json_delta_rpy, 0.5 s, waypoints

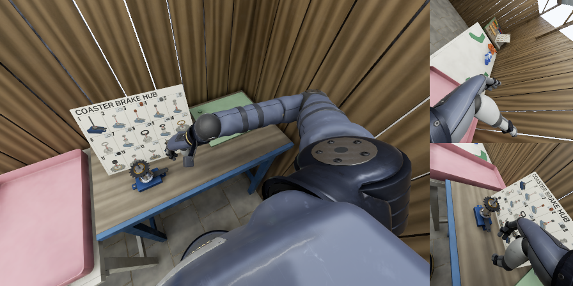R 421 -121 1001, 0 1 -100, 81 59 1, 42, tips 15 18 124, 23 75 125, 7 75 125, -10 40 66, -21 39 59. L 477 444 1339, 100 1 7, -2 -92 40, 96, tips 15 12 123, 21 -106 124, 4 -106 125, -13 -107 122, -28 -104 102. Base. Head -36 55. Camera 109 -43 1518, 47 -34 -82, -59 -80 0

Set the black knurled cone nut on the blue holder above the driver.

{"right": {"position": {"x": -36.9, "y": -119.9, "z": -19.9}, "rotation": {"roll": -0.1, "pitch": 0.3, "yaw": -33.2}, "grip": 0.44, "thumb": {"thumb_x": -0.1, "thumb_y": 0.6, "thumb_z": 0.0}, "index": {"index_x": 0.0, "index_y": 0.1, "index_z": 0.0}, "middle": {"middle_x": 0.0, "middle_y": 0.1, "middle_z": 0.0}, "ring": {"ring_x": 0.0, "ring_y": 0.0, "ring_z": -0.2}, "little": {"little_x": -0.3, "little_y": 0.1, "little_z": -0.5}}, "left": {"position": {"x": -0.1, "y": 0.1, "z": -0.3}}, "base": {"forward": -0.1, "left": -0.1, "turn_left": 0.0}, "head": {"pan": 0.1, "tilt": 0.0}}
